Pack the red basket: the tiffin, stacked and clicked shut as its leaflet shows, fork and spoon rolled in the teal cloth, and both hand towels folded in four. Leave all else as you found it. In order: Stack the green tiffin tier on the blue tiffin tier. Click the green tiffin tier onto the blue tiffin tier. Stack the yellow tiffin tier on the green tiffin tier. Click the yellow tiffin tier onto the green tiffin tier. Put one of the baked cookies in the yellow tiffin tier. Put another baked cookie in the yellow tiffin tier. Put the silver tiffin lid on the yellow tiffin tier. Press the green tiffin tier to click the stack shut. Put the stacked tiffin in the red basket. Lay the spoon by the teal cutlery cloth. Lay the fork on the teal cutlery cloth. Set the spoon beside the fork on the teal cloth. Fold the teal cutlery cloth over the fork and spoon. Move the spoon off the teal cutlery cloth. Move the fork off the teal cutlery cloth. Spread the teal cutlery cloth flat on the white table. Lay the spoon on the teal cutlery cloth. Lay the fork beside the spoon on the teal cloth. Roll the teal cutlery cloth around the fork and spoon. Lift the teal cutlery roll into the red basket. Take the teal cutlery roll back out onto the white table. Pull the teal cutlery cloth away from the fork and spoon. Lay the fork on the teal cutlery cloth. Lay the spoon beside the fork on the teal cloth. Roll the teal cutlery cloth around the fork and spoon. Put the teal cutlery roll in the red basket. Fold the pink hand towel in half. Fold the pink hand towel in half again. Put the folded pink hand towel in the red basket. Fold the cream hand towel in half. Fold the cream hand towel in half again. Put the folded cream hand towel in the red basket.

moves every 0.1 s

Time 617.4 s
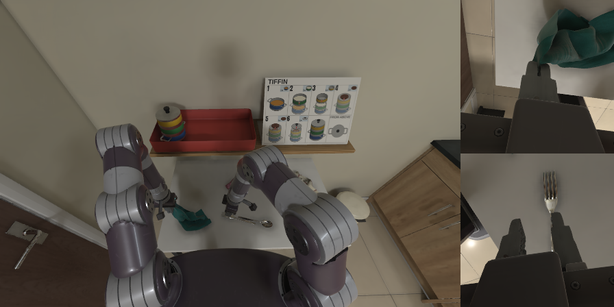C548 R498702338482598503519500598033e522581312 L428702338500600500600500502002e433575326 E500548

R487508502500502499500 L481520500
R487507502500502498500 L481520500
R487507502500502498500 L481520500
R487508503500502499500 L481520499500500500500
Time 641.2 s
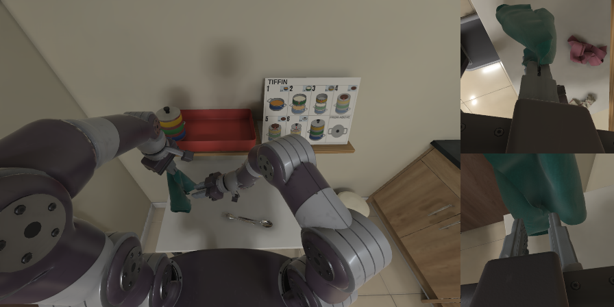C548 R465655337416554506507500600027e529563304 L453615335500598522541480589002e455531259 E500548

R501499499500500500500
hold
hold
hold
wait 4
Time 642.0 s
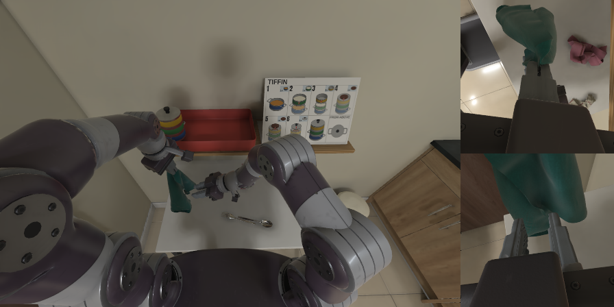C548 R465655337416555506507500600027e529563304 L453615335500598522541480589002e455531259 E500548

R495502499500500500495
R488505500
R484508501
R483510501
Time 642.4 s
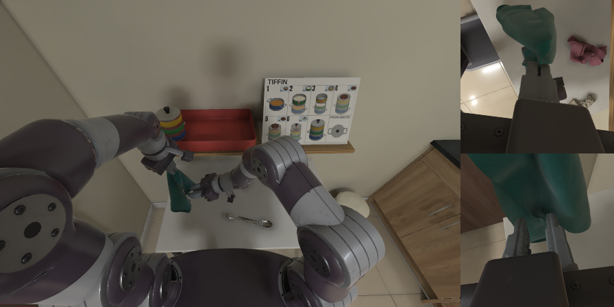C548 R460657337416555506507500600022e526566304 L453615335500598522541480589002e455531259 E500548

R485509501
R487508500
R490507500
R492505500
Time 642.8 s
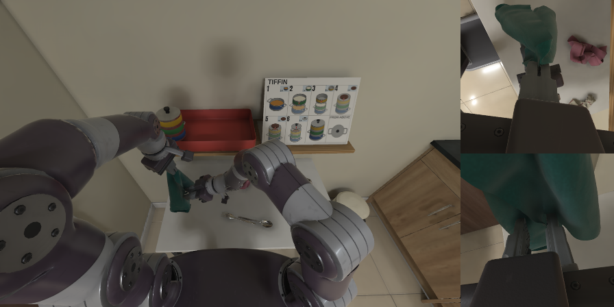C548 R454661338416555506507500600022e522570306 L453615335500598522541480589002e455531259 E500548

hold
hold
R501499499
hold
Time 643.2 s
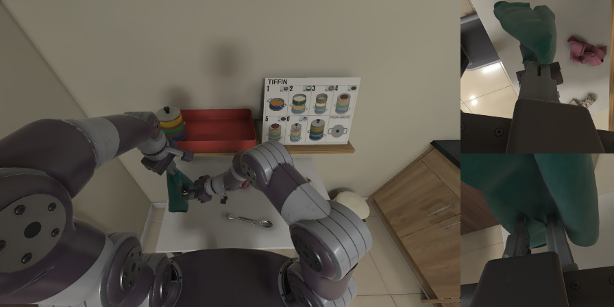C548 R453662338416555506507500600022e521570306 L453615335500598522541480589002e455531259 E500548

hold
hold
hold
hold
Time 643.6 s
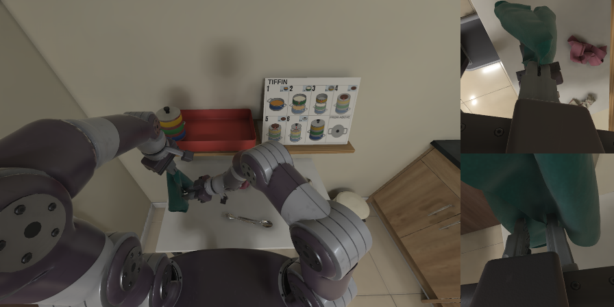C548 R453662338416555506507500600022e521571306 L453615335500598522541480589002e455531259 E500548

hold
hold
hold
hold
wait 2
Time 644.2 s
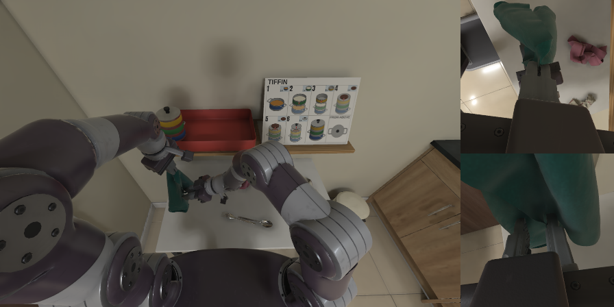C548 R453662338416555506507500600022e521570306 L453615335500598522541480589002e455531259 E500548

hold
hold
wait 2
R500499500500500500490
R500499502500500500490
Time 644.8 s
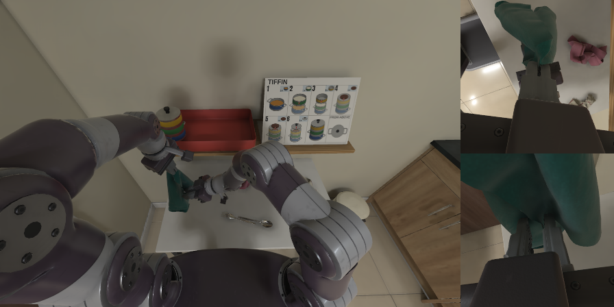C548 R453662338416555506507500600012e521571306 L453615335500598522541480589002e455531259 E500548

R501499503500500500488
R501500504
hold
hold
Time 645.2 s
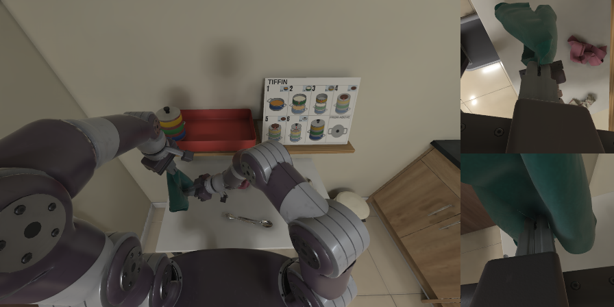C548 R453662340416555506507500600001e521571307 L453615335500598522541480589002e455531259 E500548

hold
hold
hold
hold
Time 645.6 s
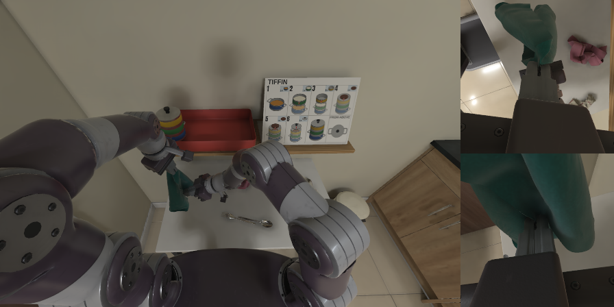C548 R453662340416555506507500600001e521571307 L453615335500598522541480589002e455531259 E500548

hold
R501499499 L500500499
R503499500501500498500 L498501500500502500500
R507499501501500495500 L495503500500505501500
R511499502500499492500 L490506501499509502500
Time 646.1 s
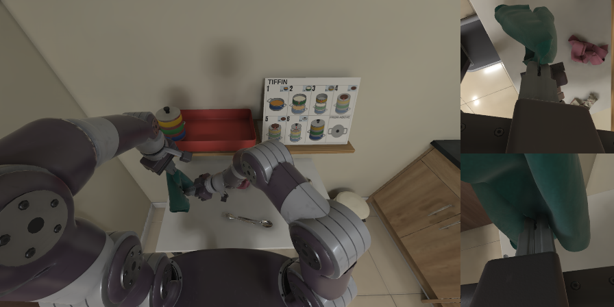C548 R454662340418557506507499600001e521570306 L452616335500598522545480587002e455531260 E500548

R514499502499499490500 L486510502498512502500
R516498503499499489500 L483511504498513502500
R518498503500499488500 L482512504498513502500
R519497502500498488500 L482513503498513503500
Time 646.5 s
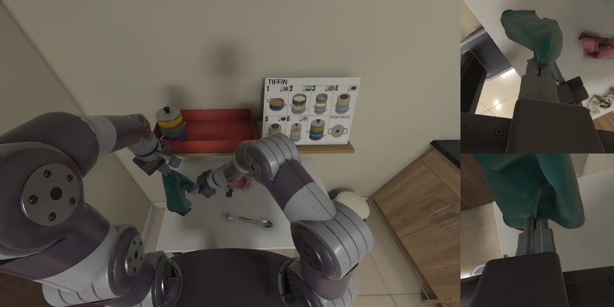C548 R461662342428569505505499600001e523565306 L445620337502598519560484578002e454531266 E500548

R519495501500498488500 L482513503498513503500
R518493502500499489500 L483514503499513502500
R517491502500499489500 L484517503499512502500
R515490500499499490500 L485519503499512503500
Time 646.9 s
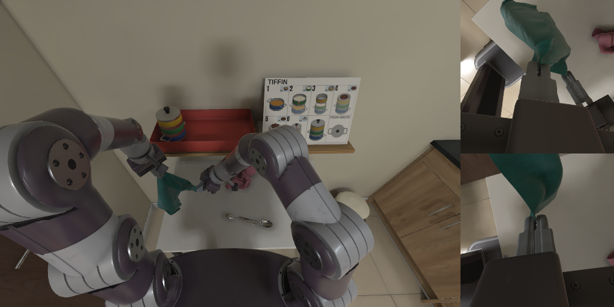C548 R467660343438579503503498600001e525558305 L439626338502599516573487567002e451533274 E500548

R513489500499499490500 L487519504499512503500
R511488500499499489500 L489520504498512502500
R509487500500498489500 L491521504498512502500
R508486501500498489500 L493521504499513502500
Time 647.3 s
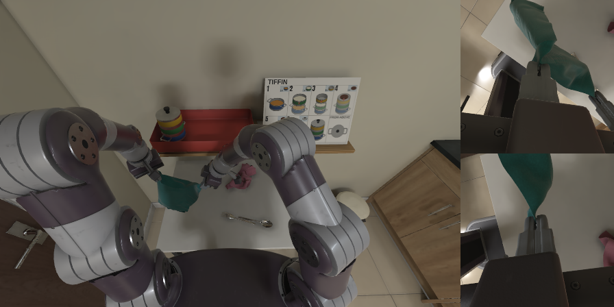C548 R473654343452588502501499600001e525553302 L433636341502599513585492552002e448535283 E500548

R507487501499499489500 L493521504499513503500
R507489501499499488500 L493519504499513503500
R507490501500499489500 L494518504498513502500
R506492500500499491500 L496515503498511502500
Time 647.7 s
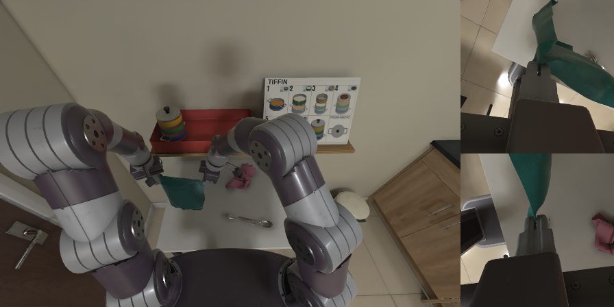C548 R475650344467595501499499600001e524550300 L429645343501600510594496535002e444539291 E500548

R504495500500499493500 L497510502499508502500
R503497500 L499504500500504501500
hold
hold
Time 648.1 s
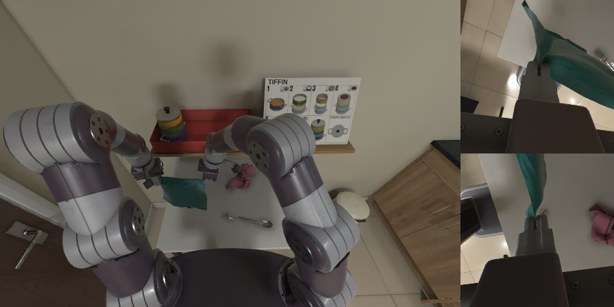C548 R476649344474596500499499600001e523550300 L428648344500600509596497528002e444541294 E500548

hold
hold
hold
hold
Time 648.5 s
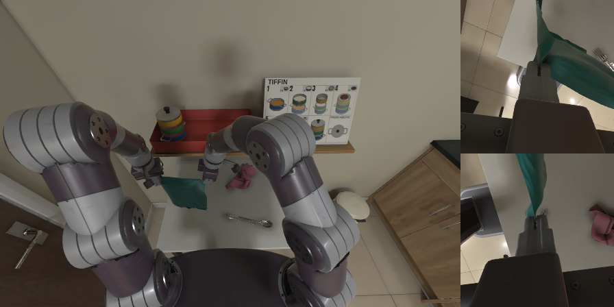C548 R476649345473596500499499600001e523550300 L428648344500600509596497528002e443541294 E500548

hold
hold
hold
hold
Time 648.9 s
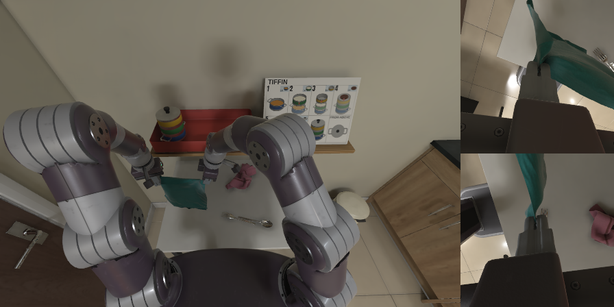C548 R476649344473596500499499600001e523550300 L428648344500600509596497528002e443541294 E500548

hold
hold
hold
hold
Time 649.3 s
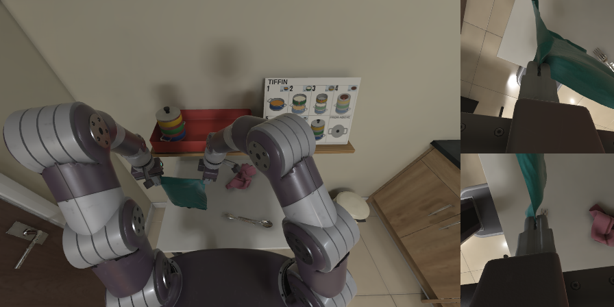C548 R476649344473596500499499600001e523550300 L428648344500600509596497528002e444541294 E500548

hold
hold
hold
hold
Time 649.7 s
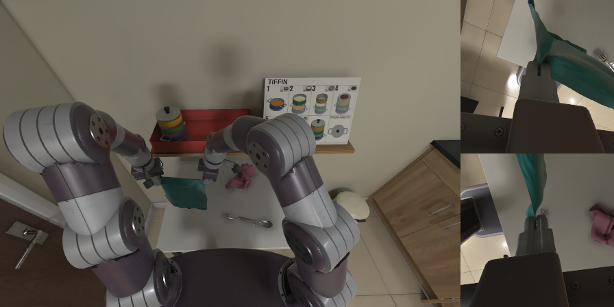C548 R476649344473596500499499600001e523550300 L428648344500600509596497528002e444541294 E500548

hold
hold
hold
hold
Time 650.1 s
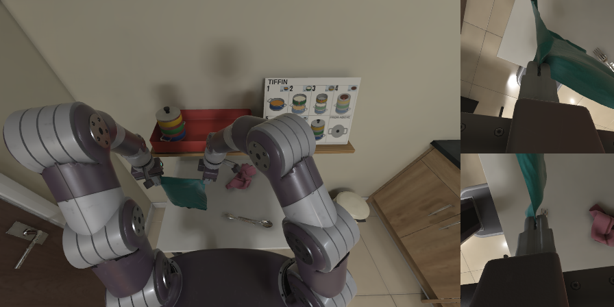C548 R476649344473596500499499600001e523550300 L428648344500600509596497528002e444541294 E500548

R501499499500500499500
R501500502502500498500 L501500502502501501500
R501502506504500496500 L501502507503502501500
R500505511507501494500 L501504511504503502500
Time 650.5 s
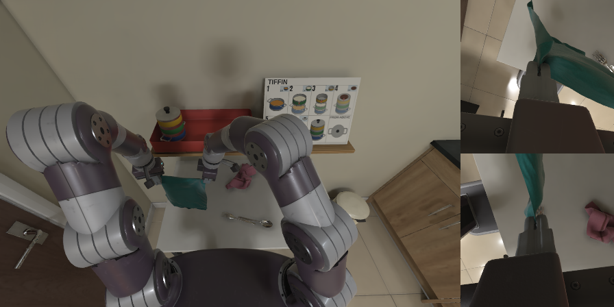C548 R476649347478597504499496600001e522550300 L428649346499599511596498526002e443541295 E500548

R500507515509501492500 L500505515506503503500
R500507517510501491500 L500507517507503503500
R501508517510501491500 L500508517507503503500
R501508518510501491500 L501508517506503504500
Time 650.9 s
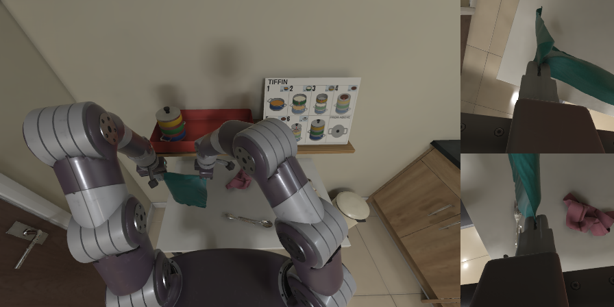C548 R476653354490598517499482598001e517553301 L428652353495598520598500522002e443543298 E500548

R502509517510501491500 L501508518506503504500
R502510519510501493500 L501509519507503503500
R501510520510501495500 L501510520508502502500
R501511522510501498500 L501511522508501502500
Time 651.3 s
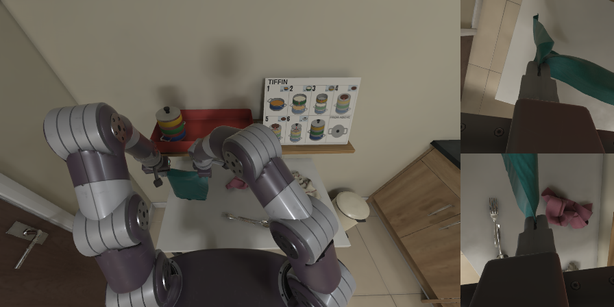C548 R476657361499596529498471596001e512558304 L428656361492596528598502519002e443547304 E500548

R501512524510500499500 L501511524508501502500
R502513523509500500500 L501512522507501501500
R502515519509500500500 L501514519507500501500
R501516511507500500500 L501517511506500501500
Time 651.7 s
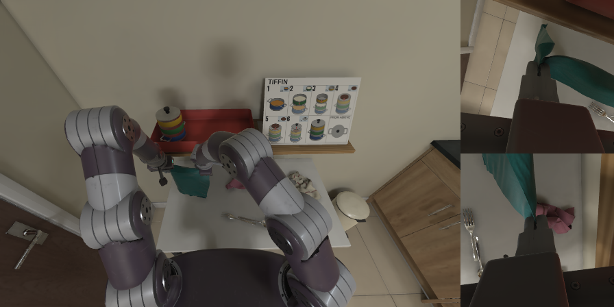C548 R476663371500591541498459591001e510564307 L427662370491592537598502519002e442552310 E500548

R501519503505500500500 L501518504504500501500
R501520498 L502520498
R502520494 L502519494
R501517488499500501500 L501517487499500500500
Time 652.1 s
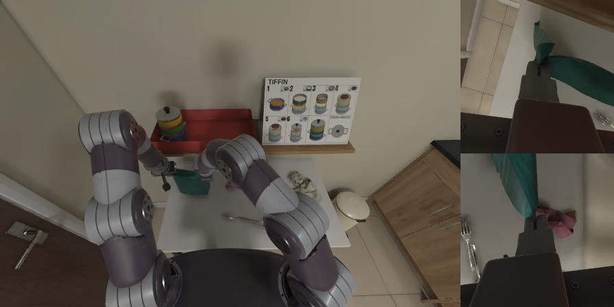C548 R476673371500589545498455589001e508570309 L428671370490591540598502519002e442558315 E500548

R501514481498500501500 L501514480497500500500
R501512476498500500500 L501512476496500500500
R502512475498500500500 L501511475496500499500
R502513476497500500500 L501512477497500499500
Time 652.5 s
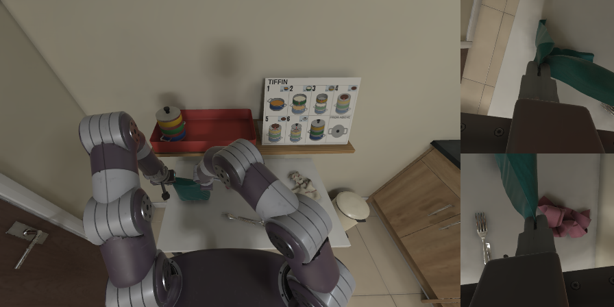C548 R477678362500591542499458591001e506571307 L428677361491593536598502519002e440559316 E500548

R501514479497500500500 L501514478496500500500
R501515480497500500500 L501515480496500500500
R501515481e494505499 L501515481496500500500e498505503
R501512484498500500500 L501512484497500500500e496509504
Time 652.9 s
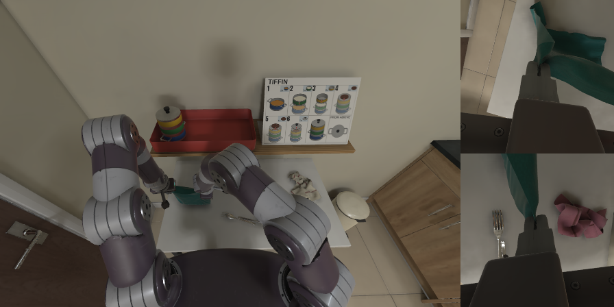C548 R477685354500592539499461592001e504573305 L428684353491595531598503519002e438562317 E500548

R501509488 L501508488e497506503
R501505493 L501504493499500500500e497503502
Le500501501
hold
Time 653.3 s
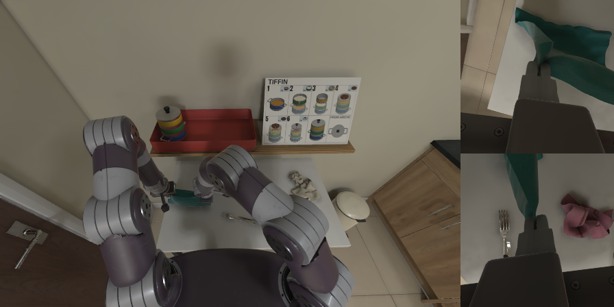C548 R477687352500593538498462593001e503574305 L428686351491595529598503519002e438564318 E500548

hold
hold
hold
hold
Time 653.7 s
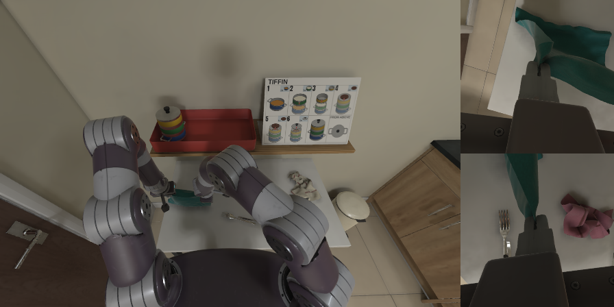C548 R477687352500593538498462593001e503574305 L428686351491595529598503519002e438564318 E500548

hold
hold
hold
hold
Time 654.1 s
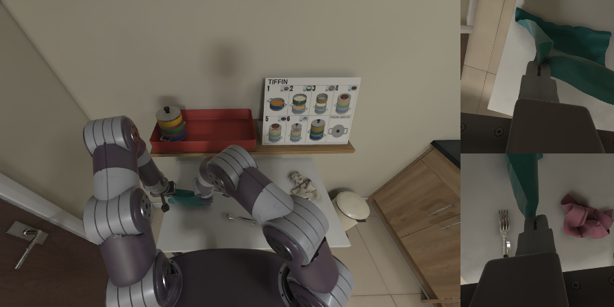C548 R477687352500593538498462593001e503574305 L428686351491595529598503519002e438564318 E500548

hold
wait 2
Re498497504 Le500500499
hold
R501499499e496495507
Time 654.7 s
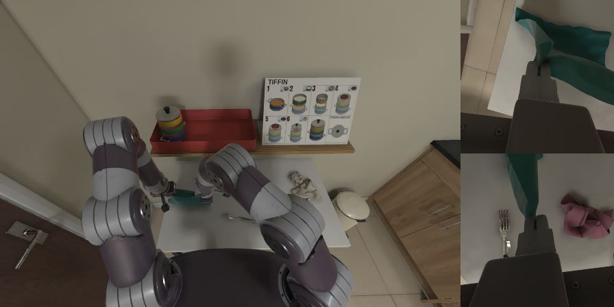C548 R477687352500593538499462593001e502574306 L428686352491595530598503519002e438564318 E500548

hold
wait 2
R501499498
Re495494507
R501500498 L501499498
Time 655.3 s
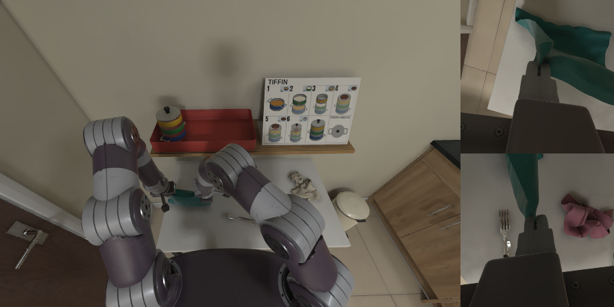C548 R477687352500593538498462593001e502574306 L428686351491595530598503519002e438564318 E500548

R502503495499500500500 L501503495499501500500
R502508491 L501508491499502500500
R503513485499500501500 L502513485497503500500
R503517482498499501500 L503517481496503500500
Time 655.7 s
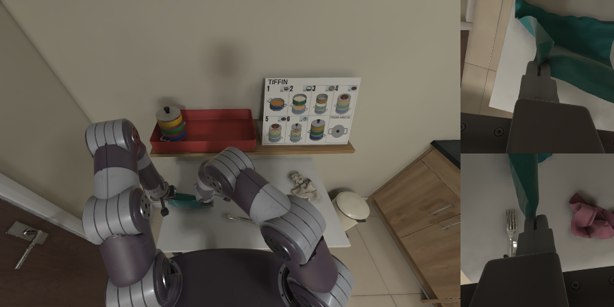C548 R477691348500593536499464593001e502576305 L428690347492596527599504516002e437566319 E500548

R503518480 L503518480496504500500
R503519479498500500500 L502519480496504500500
R502519479 L502519480496503500500
R502519480498500500500 L502519480497501500500
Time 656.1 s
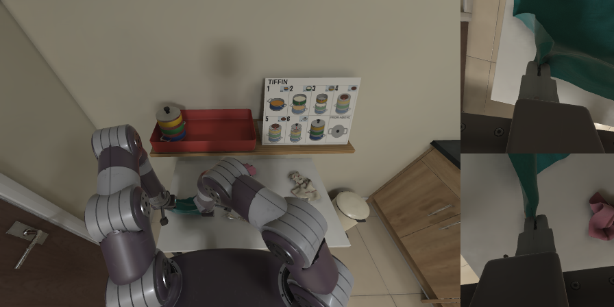C548 R478700340500594534498466594001e500581302 L429699339494597521599504511002e434573322 E500548

R503519480 L503518480497501500500
R503519480 L503518480497500500500
R503519480499500501500 L503519480497500500500
R503518480 L502518480497500499500
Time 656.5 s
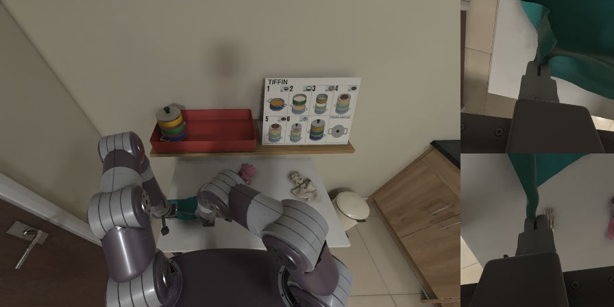C548 R479708332499595532499468595001e499588299 L430707331494598517599504511002e432581325 E500548

R502519480499500500500 L502518480497500499500
R502519480499500500500 L502518480497500499500
R502519480499500500500 L503519481497500500500
R503519481499500500500 L503519481497500500500
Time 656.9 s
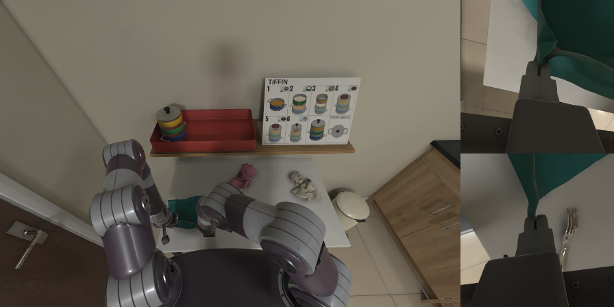C548 R480716324500595531499469595001e499595294 L430716324495599513599503511002e429589326 E500548

R503519481 L503519480498500500500
R503519481 L503519480498500499500e490525506
R502519481 L503519481
R502520481 L502519482498501500500
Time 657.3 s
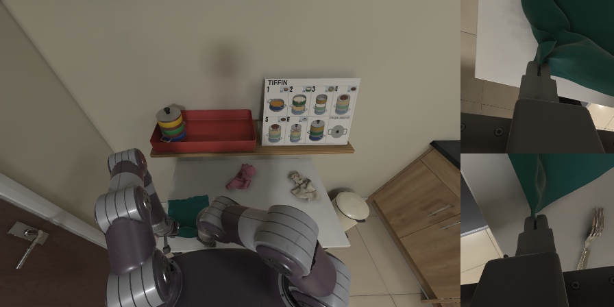C548 R480724317500595531499469595001e498603290 L431724317497599510599502511002e426601328 E500548

R502520482 L502520482498500500500
R502519484 L502519483498500500500
R502516487 L502516487499500500500
R501499499500500500500 L501499499500500500500
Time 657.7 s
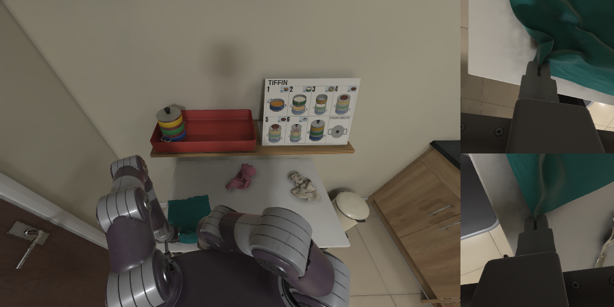C548 R481730313500595531499469595001e498609286 L431730312497600508599503511002e424608328 E500548

hold
hold
hold
hold
R501499499500500500510
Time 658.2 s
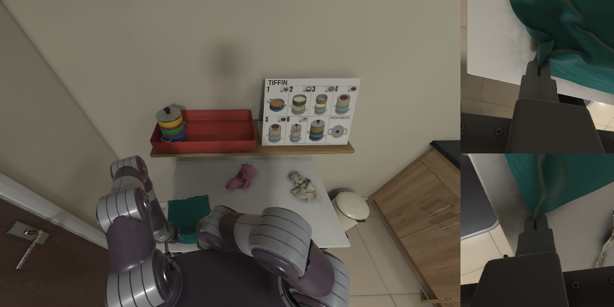C548 R481730313500595531499469595001e498609286 L431730312497600508599502511002e424608328 E500548

R501500500498500500507
R500501500496499500516
R501502500494499500500
R501501499492500500509
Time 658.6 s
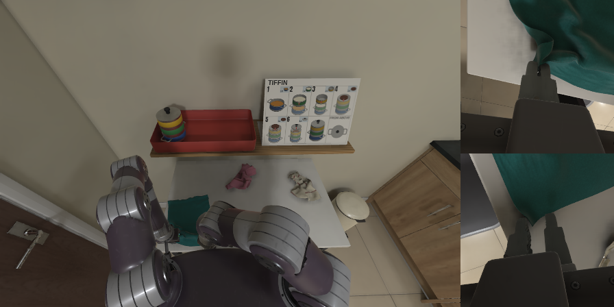C548 R481731313500597524498476597024e497609289 L431730312497600508599502511002e424608328 E500548

R501497498490500500500
R502491498490500501503
R503484498491500501500
R504481498492500500500
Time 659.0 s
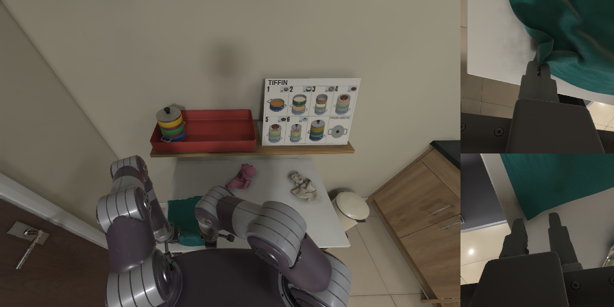C548 R481727312499599511498489599027e494603297 L431730312497600508599502511002e424608328 E500548

R503486499495500500500
hold
Re500500502
Re501500500
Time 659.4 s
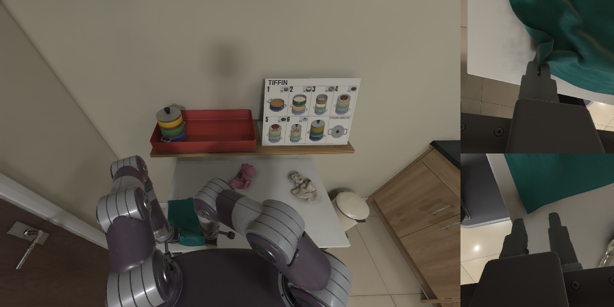C548 R481725312499600508498492600027e493599300 L431730312497600508599502511002e424608328 E500548

R501499500
hold
hold
hold
R504492501498500500503
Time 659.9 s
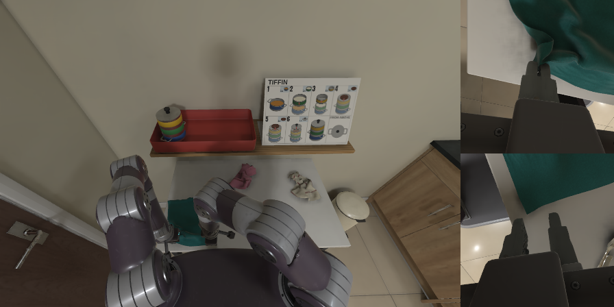C548 R481724313499600508498492600027e493599300 L431730312497600508599502511002e424608328 E500548

R508479503495500500500
R511472507494500500500
R513474509496500500500
R515478513
